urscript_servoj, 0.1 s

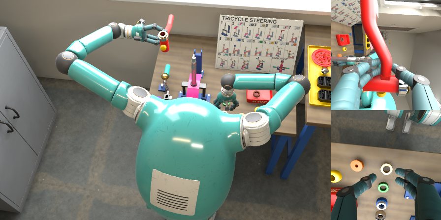R joints 96 51 -85 122 70 -78 -11, 378 -86 70, 1 0 -100, -28 96 0, 42, tips 0 -30 146, 12 29 147, -12 29 147. L joints 92 110 -76 110 21 61 -109, 458 231 444, 14 -99 0, 0 0 100, 19, tips 0 18 145, 12 -18 146, -12 -17 145. Torso joints 367. Base. Camera -630 -194 1704, 48 21 -85, 29 -95 -7
servoj([1.6696, 0.8926, -1.4855, 2.1334, 1.2151, -1.3651, -0.1905]) # right
rq_move(171) # right
set_thumb([0.000, -0.030, 0.146]) # right
set_index([0.012, 0.029, 0.147]) # right
set_middle([-0.012, 0.029, 0.147]) # right
servoj([1.6042, 1.9175, -1.3243, 1.9159, 0.3685, 1.0723, -1.9085]) # left
rq_move(217) # left
set_thumb([0.000, 0.018, 0.145]) # left
set_index([0.012, -0.018, 0.146]) # left
set_middle([-0.012, -0.017, 0.145]) # left
set_torso([0.367])
set_base([0.000, 0.000, 0.0000])

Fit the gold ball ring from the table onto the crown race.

servoj([1.6518, 0.8824, -1.4950, 2.1176, 1.1957, -1.3524, -0.1970]) # right
set_index([0.012, 0.029, 0.146]) # right
servoj([1.6042, 1.9187, -1.3238, 1.9167, 0.3692, 1.0724, -1.9089]) # left
rq_move(247) # left
set_thumb([0.000, -0.006, 0.134]) # left
set_index([0.012, 0.005, 0.135]) # left
set_middle([-0.012, 0.004, 0.136]) # left
